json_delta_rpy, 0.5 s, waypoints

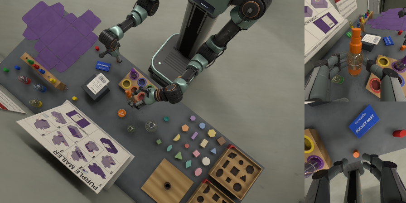R 486 -212 88, -1 -1 -100, -26 -97 1, 34, tips 0 -26 146, 12 25 147, -12 25 146. L 632 47 224, 52 -66 -54, -85 -43 -30, 31, tips 0 23 144, 12 -25 147, -12 -24 146. Base. Camera 728 249 1303, -13 -10 -99, -62 78 0

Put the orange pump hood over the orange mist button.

{"right": {"position": {"x": 1.8, "y": -4.5, "z": -2.0}, "rotation": {"roll": 0.3, "pitch": 0.1, "yaw": 0.0}, "thumb": {"thumb_x": 0.0, "thumb_y": 0.0, "thumb_z": 0.1}, "index": {"index_x": 0.0, "index_y": -0.1, "index_z": 0.1}, "middle": {"middle_x": 0.0, "middle_y": 0.7, "middle_z": 0.7}}, "left": {"position": {"x": 2.4, "y": -5.0, "z": -1.0}, "rotation": {"roll": 0.2, "pitch": 0.1, "yaw": 0.0}, "grip": 0.12, "thumb": {"thumb_x": 0.0, "thumb_y": -29.1, "thumb_z": -12.8}, "index": {"index_x": 0.0, "index_y": 25.7, "index_z": -9.6}, "middle": {"middle_x": 0.0, "middle_y": 25.3, "middle_z": -10.2}}, "base": {"forward": -3.9, "left": 9.6, "turn_left": 0.0}}
